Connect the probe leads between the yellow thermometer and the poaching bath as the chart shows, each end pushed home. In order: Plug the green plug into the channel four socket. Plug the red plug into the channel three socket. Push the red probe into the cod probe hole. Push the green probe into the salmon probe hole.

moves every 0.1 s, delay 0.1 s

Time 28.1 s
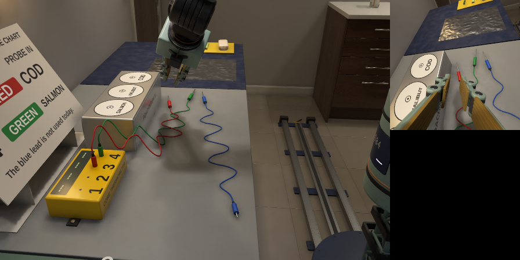C529 R484591515482570570595531493025e555430462

R500518522506491485500
R498525524506493485500
R497530525505494487500
R493532520503496491500
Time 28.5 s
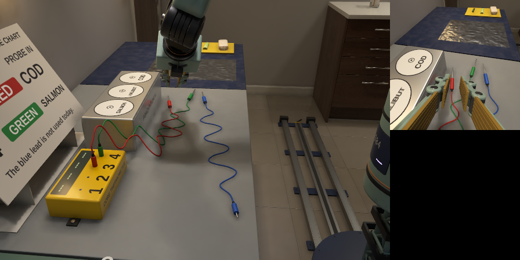C529 R484601526490567574599508507025e545441467

R493530515502498495500
R492526510501499498500
R494520506
R496510503
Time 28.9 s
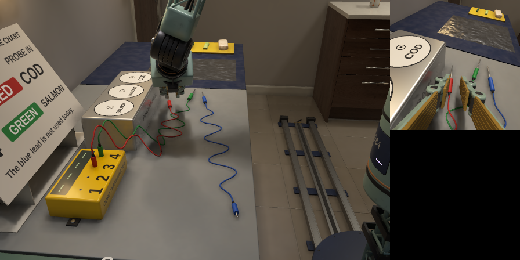C529 R480613532494566575600499509025e536452470

hold
hold
hold
R499507502500498500500
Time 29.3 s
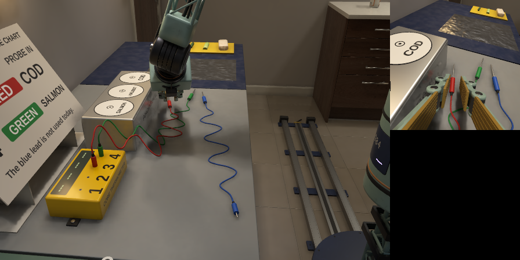C529 R480615533493566575600500510025e536452470

R499514504500497500500
R499516504
R499511502
R499506500
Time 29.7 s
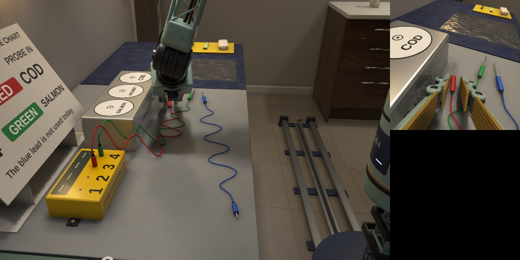C529 R480620534491566575599500512025e533456471

R500502500500499500500
hold
R500500500500500500475
hold
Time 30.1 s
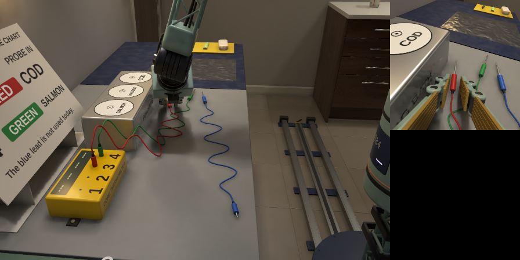C529 R479621534490565575599500513025e533457471

hold
hold
hold
hold
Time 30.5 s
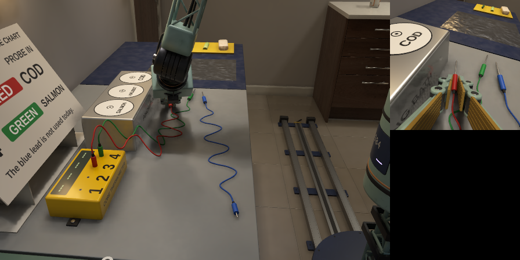C529 R479621534491565575599500513012e533457471

hold
hold
R500485500499500501500
R499470500498501502500
R499463500493505505500
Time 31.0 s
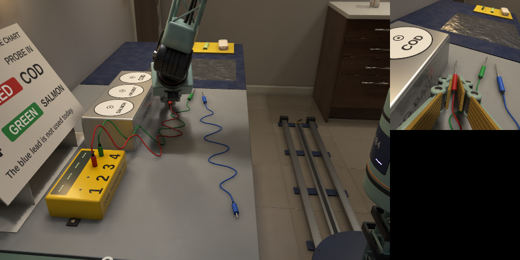C529 R479614534489566574599502513012e537451471

R498467501488508507500
R498472502485510507500
R498476501484510508500
R497478501484510507500
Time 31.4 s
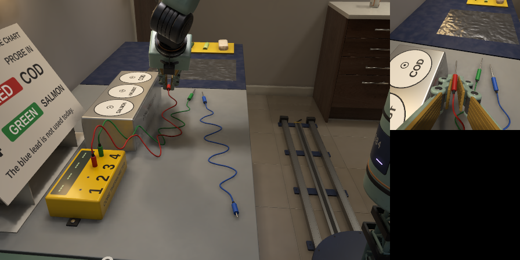C529 R478602534491578562599514498012e549436478

R497477501484510507500
R496478501484510507500
R495479502484510507500
R495478502484509507500
